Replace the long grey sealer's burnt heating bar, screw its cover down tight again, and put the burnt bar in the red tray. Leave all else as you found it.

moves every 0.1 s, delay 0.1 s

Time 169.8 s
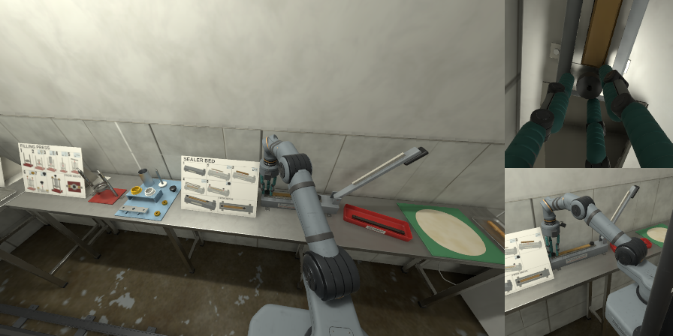C539 R521673409499600500575501434035e536587353

R500500500500509501487
R500500500501520502500
R501500500501537504500
R501500500501552507500
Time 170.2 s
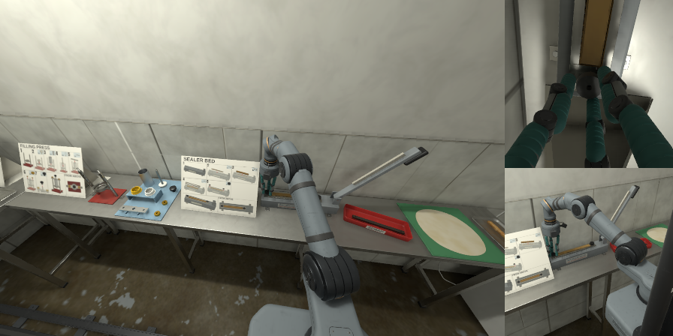C539 R521673409498600502560503420029e538585352

R501500500499559509500
R501500500498560509493
R501500500496560508500
R500499500494559507500
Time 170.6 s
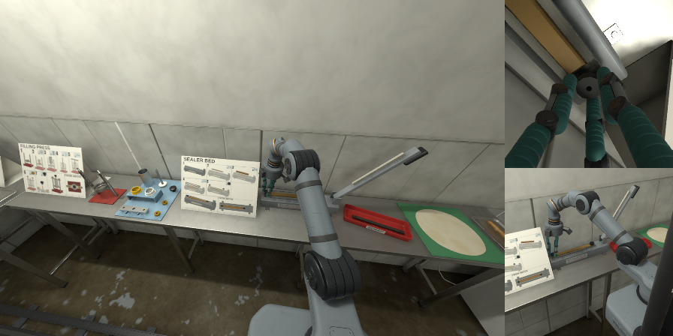C539 R521673409490599506489505401028e541581350

R500499500493559506500
R500500500492560506500e494498500
R500500501492560505500
R500500501492559504500
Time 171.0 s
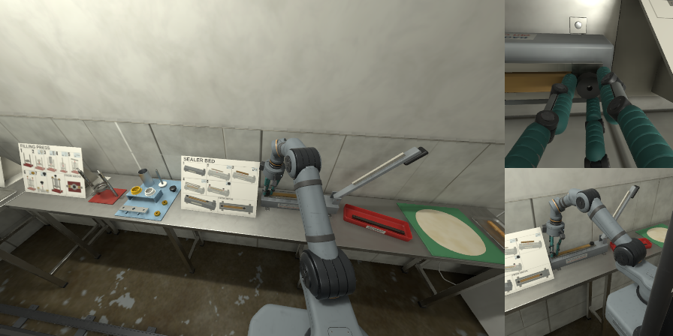C539 R522673409487599507411491456029e539579350

R500500501492559505500
R500500501493559505500
R500500501492559505500
R500500500493555504500
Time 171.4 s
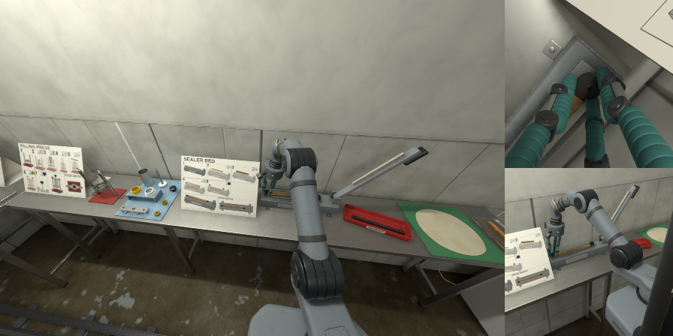C539 R521673409487599507410486542029e537579349

R500500500496535503500
R500500500498513501500
R500500500499502501500
hold
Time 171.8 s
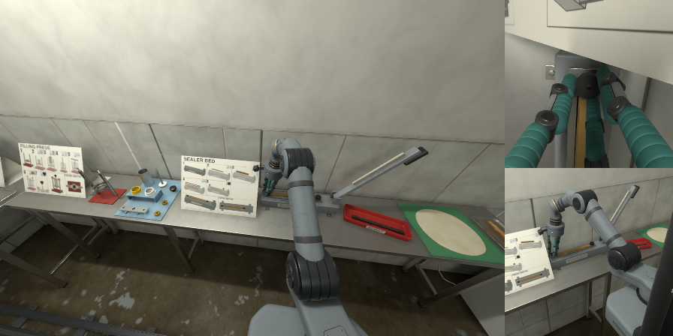C539 R522673409488599507436487576028e536579349

hold
R500500500501491500510
R500500500502479500506
R500500500504463498500
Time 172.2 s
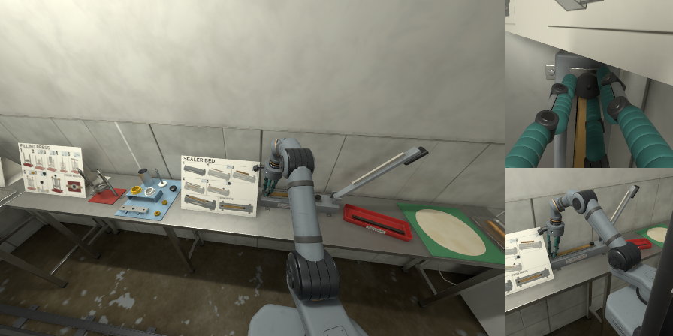C539 R522673409488599507429486569032e537579349

R500500500507449497500
R500500500508442496500
R500500500507441496500
R500500500507440496500
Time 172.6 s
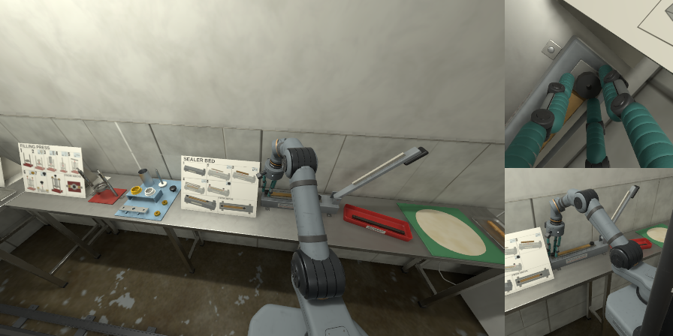C539 R522673409487599507401487501035e538579350

R500500500507440496500
R500500500508441496500
R500500500507441496500
R500500500506441495500
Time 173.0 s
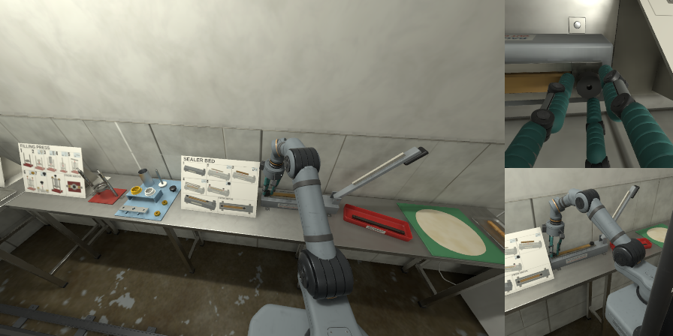C539 R522673409487599507437497423035e540579350

R500500500505441494500
R499500500503441493500
R499500500501440491500
R499500501500440492500
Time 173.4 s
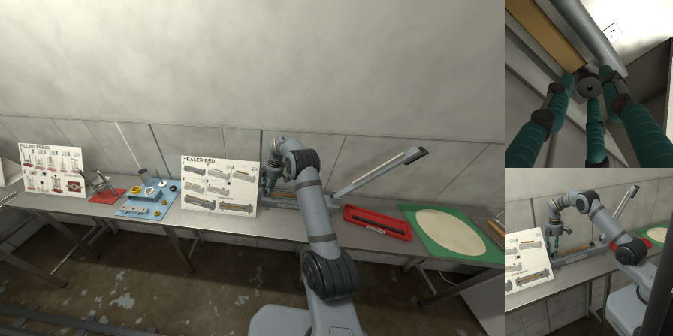C539 R522672409492600504520505402035e539583352

R499501500499444493500
R500501500499465496500
R500500500500487499500
hold
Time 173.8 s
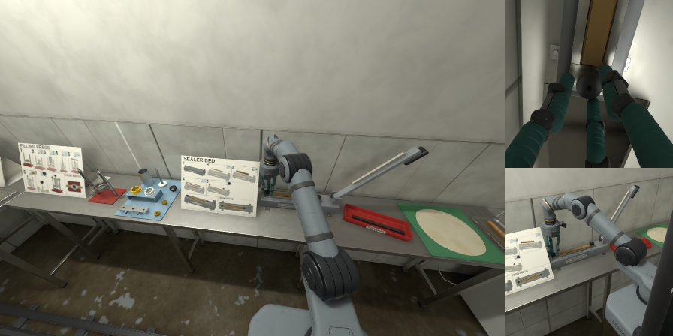C539 R521673409499600500575501434035e536587353

hold
R499500500500510501488
R499500500500521502500
R500500500501537504500
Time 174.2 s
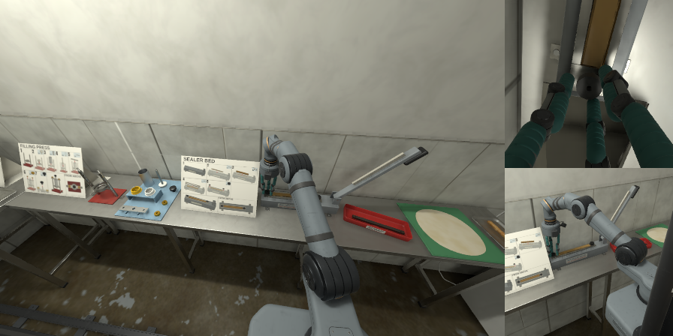C539 R521673409498600501569502428031e537586353

R501500500501552506500
R501500500499559508500
R501500500498560509493
R501500500496560508500
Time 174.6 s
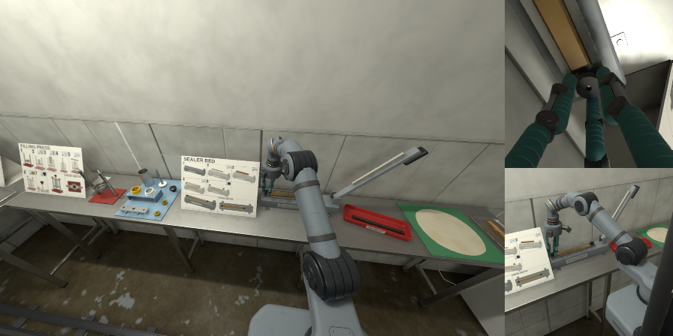C539 R522673409491599505500505400028e540581350

R500499500494559507500
R500499500493559506500
R500500501493559505500
R500500501492559505500
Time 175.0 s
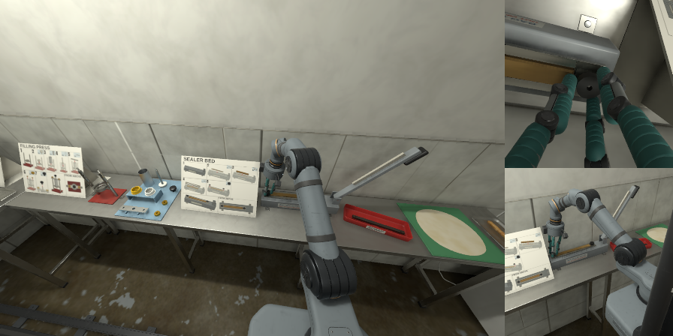C539 R522673409488599507422495437029e540579350

R500500501492559505500
R500500501493560505500
R500500501493560505500
R500500501492559505500
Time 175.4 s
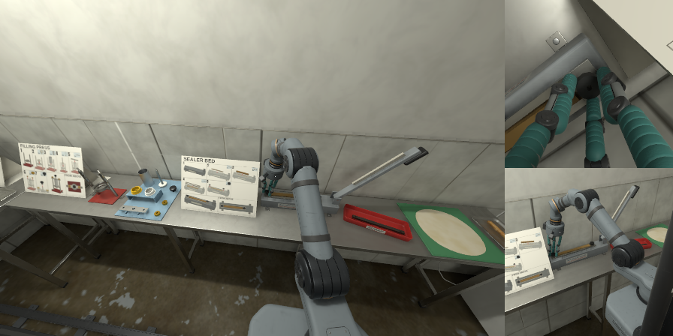C539 R522673409488599507403486521029e538579350

R500500501493555505500
R500500500496535503500
hold
hold
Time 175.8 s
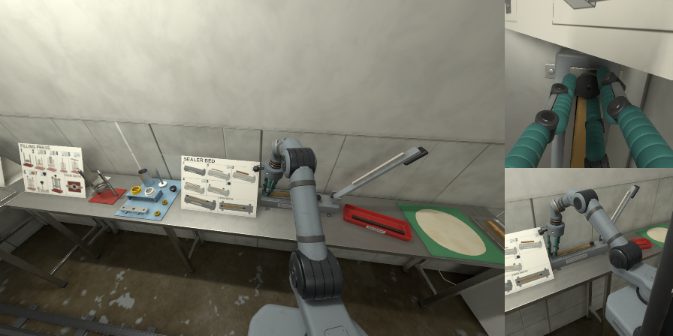C539 R522673409487599508436486575028e537579349

R500500500499500501500
hold
hold
R500500500501491500510
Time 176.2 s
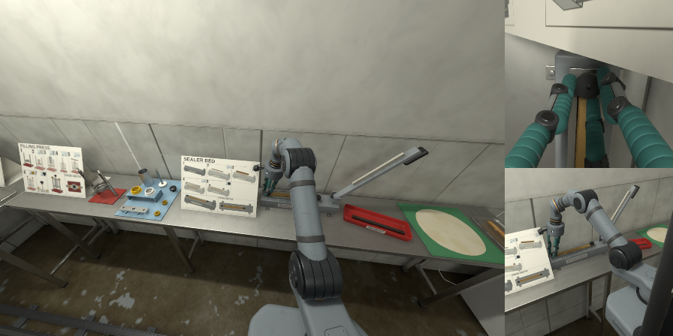C539 R522673409487599507436486576028e537579349

R500500500502479499506
R500500500505463498500
R500500500507449497500
R500500500507442496500
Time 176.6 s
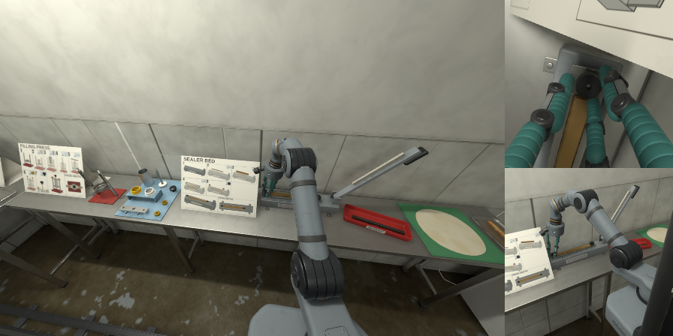C539 R522673409487599507411485543035e538579349

R500500500507441496500
R500500500507441496500
R500500500508440496500
R500500500508440496500
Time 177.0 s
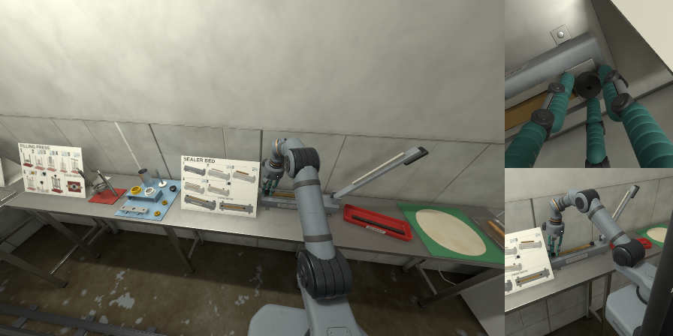C539 R522673409487599507410491458034e540579350

R500500500507441496500
R500500500506441495500
R500500500505441494500
R499500500503441492500
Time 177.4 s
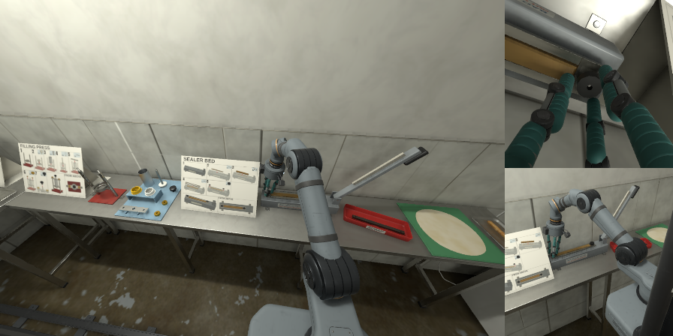C539 R521673409488599506476503403034e541581350

R500501500501440491500
R499500501500440492500
R499500501499445493500
R500500500499465496500
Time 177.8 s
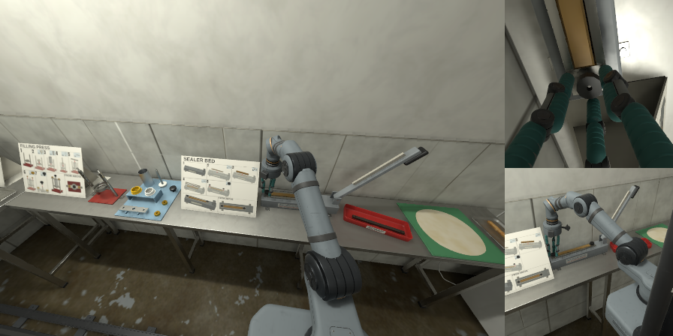C539 R522672409496600502552504414034e538585352

hold
hold
R500500500500500500500
hold
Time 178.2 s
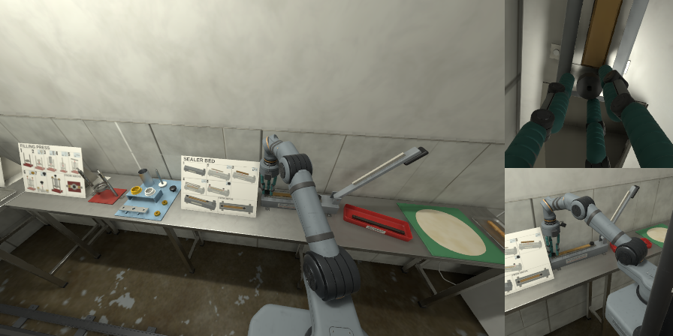C539 R522673409499600500575501434035e537587353

hold
R500500500501509501488
R500500500501521502500
R500500500501538505500
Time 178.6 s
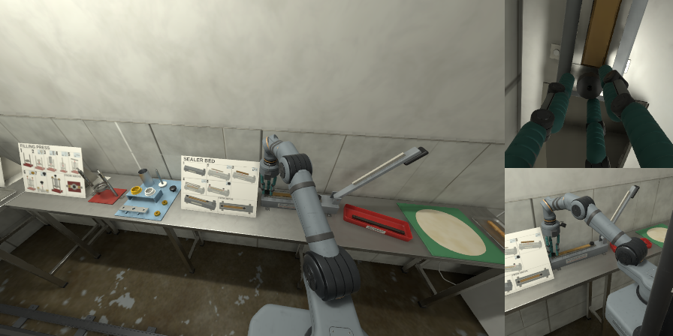C539 R521673409498600501569502428033e537586353

R501500500500552507500
R501500500499558508500
R501500500498559509500
R501499500496560508493
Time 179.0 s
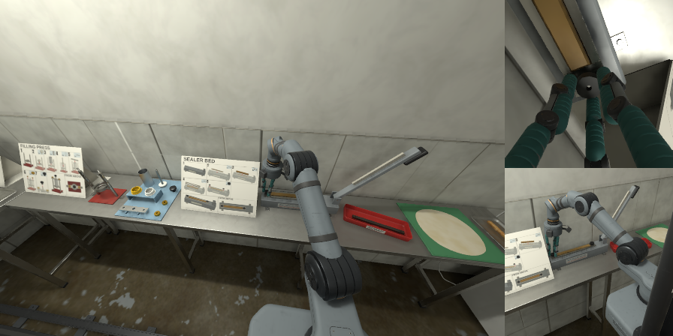C539 R522673409491599505500505400028e541581350

R501499500494560507500
R500499501493560505500
R500499501493559505500e494497500
R500500501493559505500
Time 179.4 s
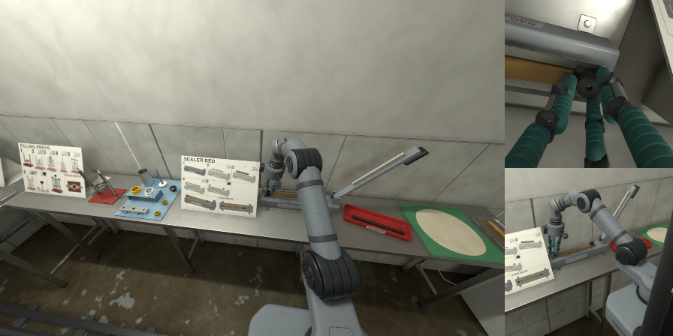C539 R522673409488599507422495437028e540579350

R500500501492559505500
R500500501492559505500
R500499501493559505500
R500499501493559505500
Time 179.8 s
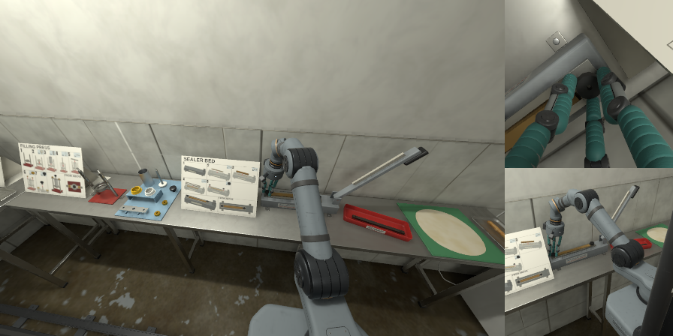C539 R522673409487599507403486521028e538579349

R500499501493556505500
R500500501495535503500
R500500501498512501500
R500500501500502501500
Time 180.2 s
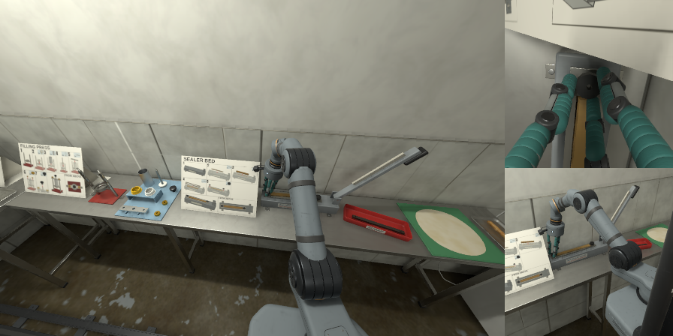C539 R522673409487599507436487575028e537579350

R500500500500500501504
hold
hold
R500500500501491500510
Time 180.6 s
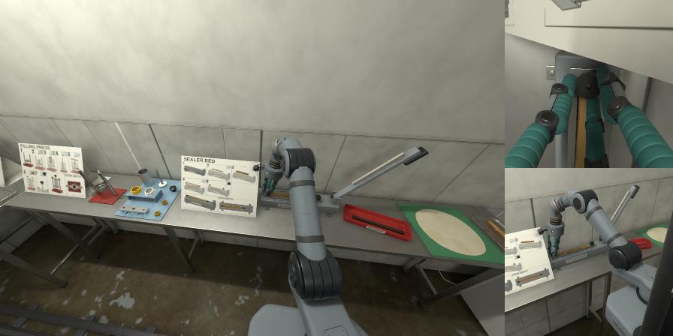C539 R522673409487599507436487576028e537579349

R500500500503479499506
R500500500505463498500
R500500500506449497500
R500500500507442496500
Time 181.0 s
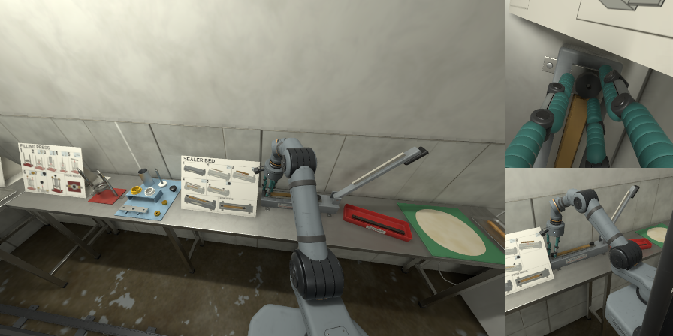C539 R522673409487599507411485544034e538579350

R500500500508441496500
R500500500508441496500
R500500500507441496500
R500500500507440496500
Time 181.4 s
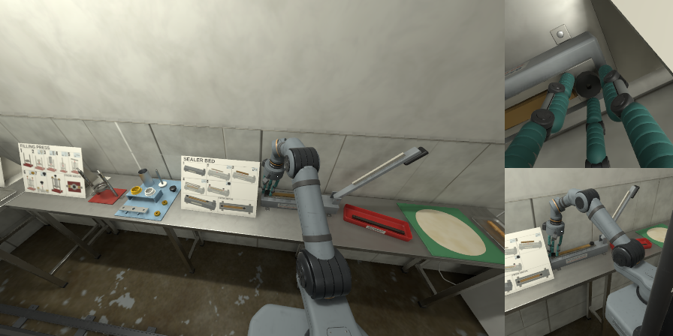C539 R522673409487599507410491458034e540579350

R500500500507440496500
R500500499506441495500
R500500500505441494500
R499500501503441492500
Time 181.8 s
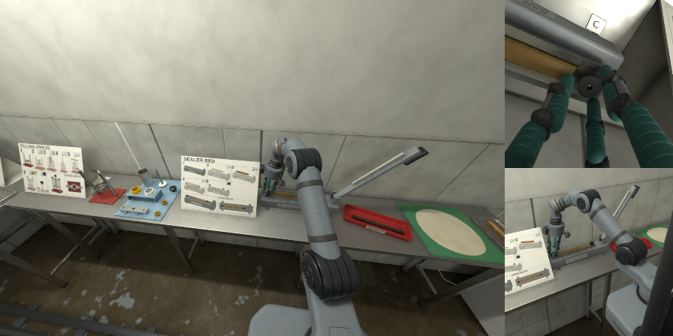C539 R522672409488599506476503403034e541581350

R499500500502440491500
R499500500500440492500
R500500500499444493500
R500501501499465496500
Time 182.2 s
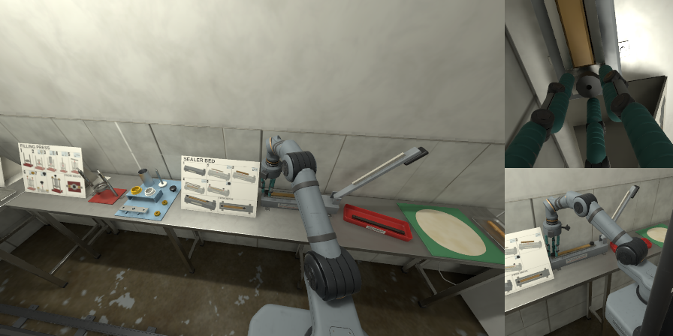C539 R521672409497600501560503420034e537586353

hold
hold
R500500499500500500500
hold
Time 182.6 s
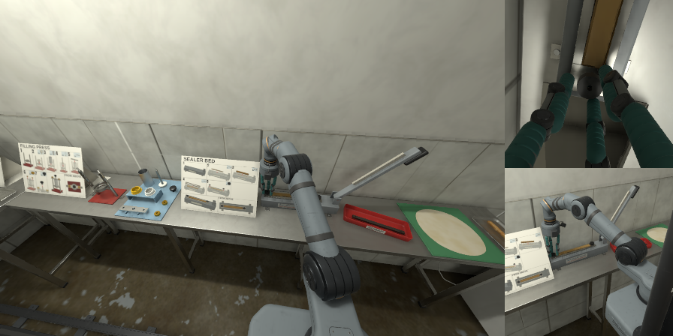C539 R521673409499600500575501434034e536587353

hold
R500499501500509501488
R500499500501521502500
R500500500501538505500
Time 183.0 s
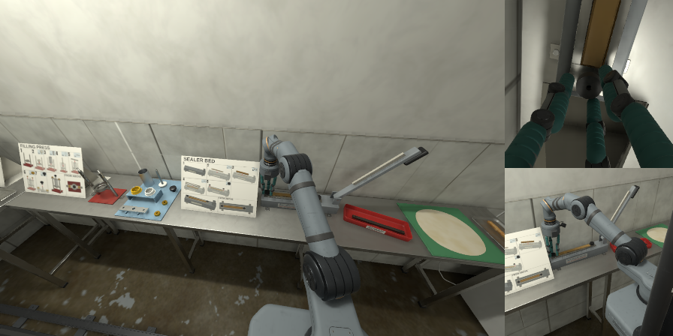C539 R521673409499600500572501431033e537587353

R501500500501551507500
R501500500499558508500
R501500500497560509493
R501500500496560508504
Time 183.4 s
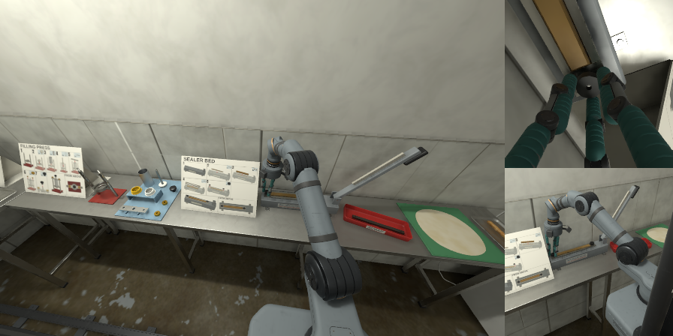C539 R522673409491599505500505400028e541581350

R501500501494559507500
R500500501493559506500
R500500501492560505500
R500500501492560504500
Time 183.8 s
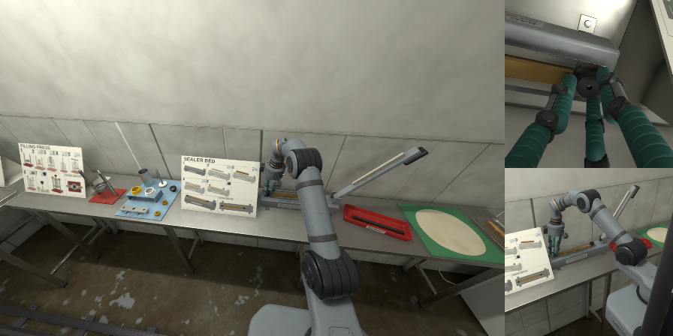C539 R522673409487599507430496428028e541579350

R500500501492559505500
R500500501493559505500
R500500501493559505500
R500500501492560505500
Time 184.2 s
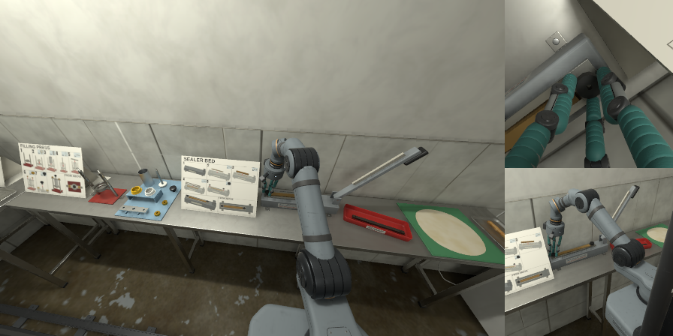C539 R522673409487599507403486521028e538579350

R500500501493555504500
R500500501496534503500
R500500501498513501500
hold
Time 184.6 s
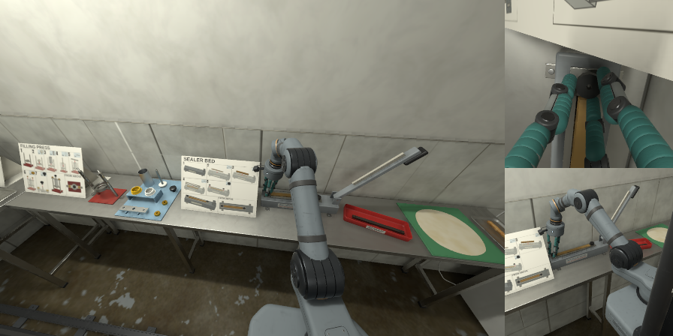C539 R522673409487599507436486575028e537579350

hold
R500500500501490500510
R500500500503479499507
R500500501505462498500
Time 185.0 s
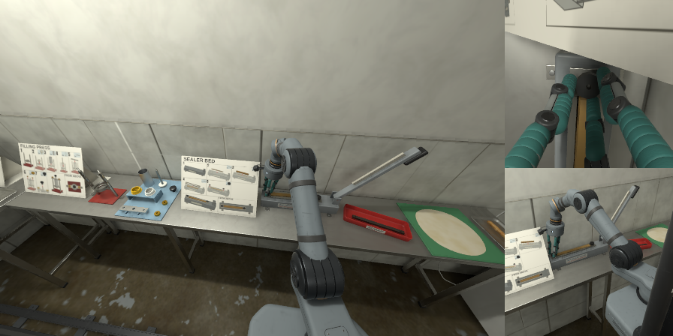C539 R522673409487599506429486570030e538579349

R500499500507448497500
R501500500508442496500
R500500499508441496500
R500500499507441496500
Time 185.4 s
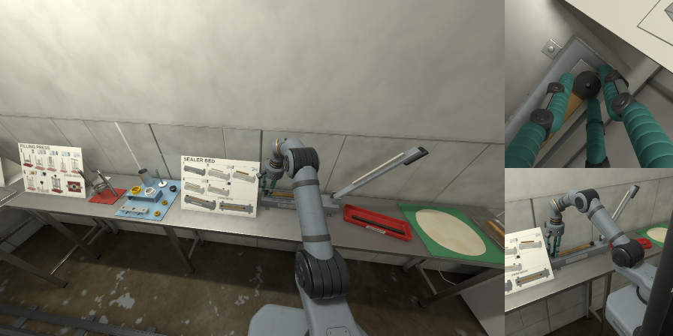C539 R522673409487599507401487501035e540579349

R500500500507441496500
R500500500507441496500
R500500500507441496500
R500500500506440495500
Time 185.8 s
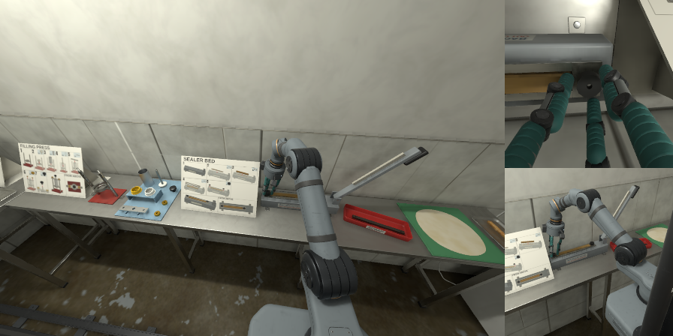C539 R522672409487599507437497423035e542580350

R500500500505440494500
R499500500503440492500
R499500500502441491500
R499500500500441492500
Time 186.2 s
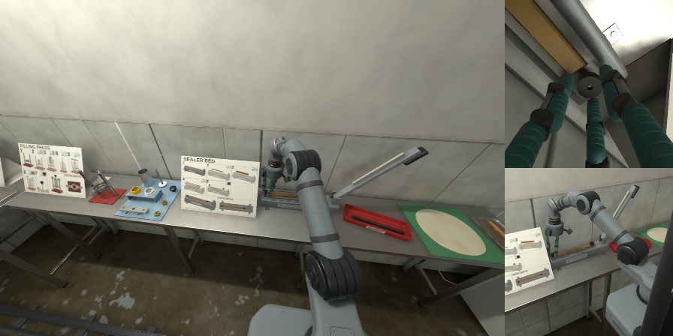C539 R522672409491600504509505401035e541582351

R499500500499444493500
R500501501499465496500
R500501500500487499500
R501500500
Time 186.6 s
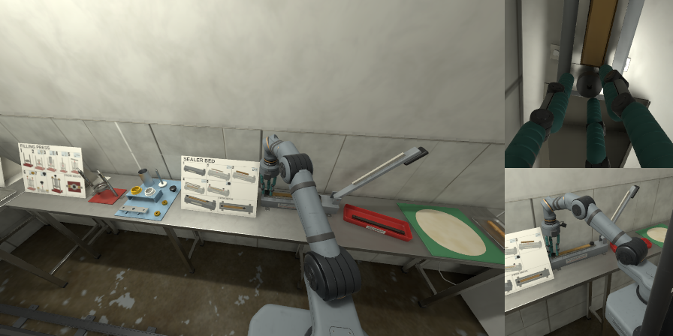C539 R522673409499600500575501434035e537587353

hold
R500500500500502500487
R499500500500509501500
R500500500500520502500
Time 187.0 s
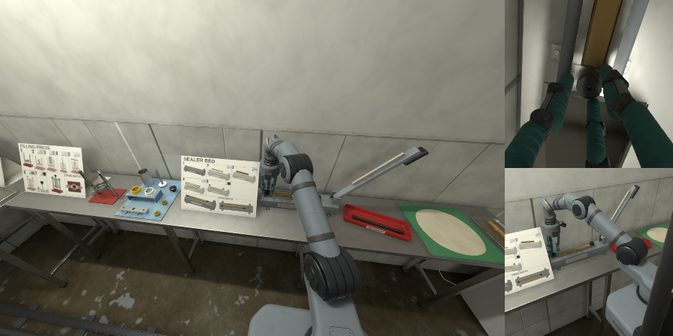C539 R522673409499600501574501433031e537587353

R501500500501537504500
R501500500501552506500
R501499500499558508493
R501499501498559509500
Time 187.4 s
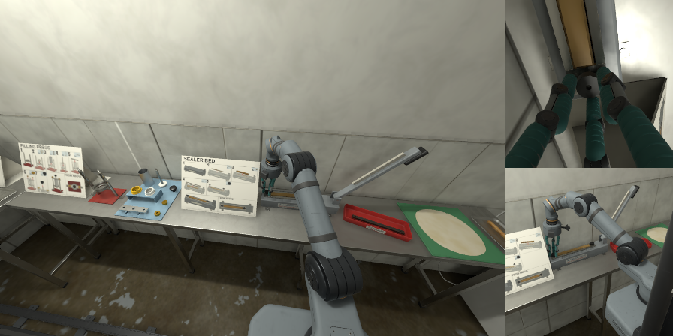C539 R521673409493600504522506403028e540583351

R501499501496560509500
R501499501495560507500
R501499501493560506500
R500499501492559505500
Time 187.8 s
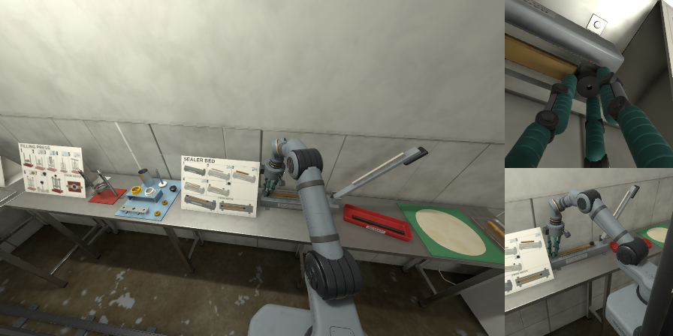C539 R522673409488599507438498421028e541579350

R500500501492559505500
R500500501492559505500e492498500
R500500501493560505500
R500499501492559504500
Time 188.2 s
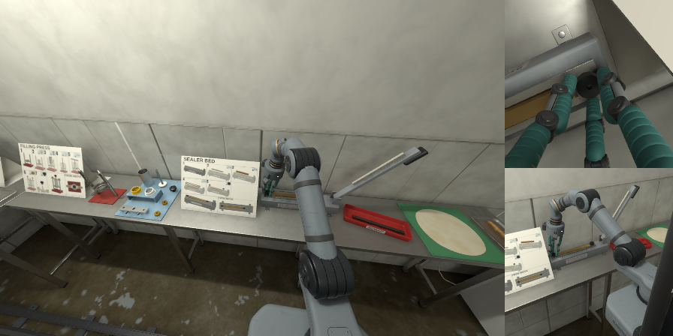C539 R522673409486599507401487499028e538579350

R501499501492559504500
R501500501493555504500
R500500501496535503500
R500500501498513502500
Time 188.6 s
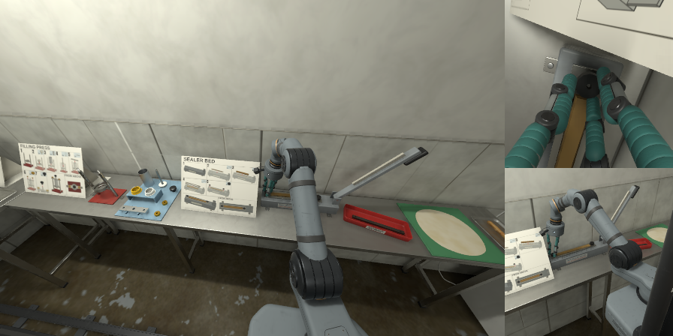C539 R522673409487599507432486572028e537579350

R500500501499502501504
hold
hold
hold
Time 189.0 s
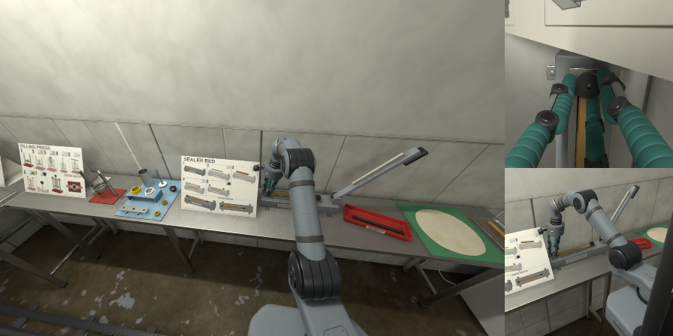C539 R522673409487599507436487576028e537579350

hold
R500500501502491500510
R500500501503479499507
R500500499504462498500
R500500499506449496500
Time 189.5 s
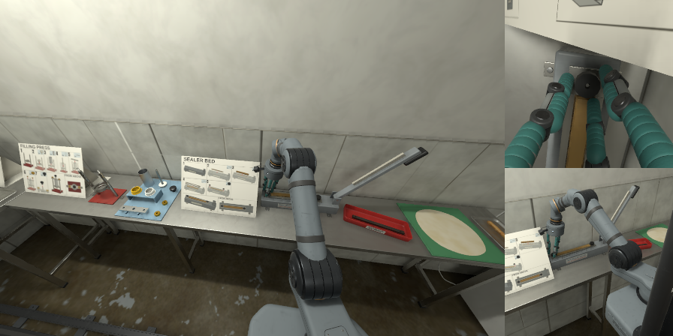C539 R522673409487599507421485560036e538579350

R500500500508442496500
R500500500508441496500
R501500500507441496500
R500500500507441496500
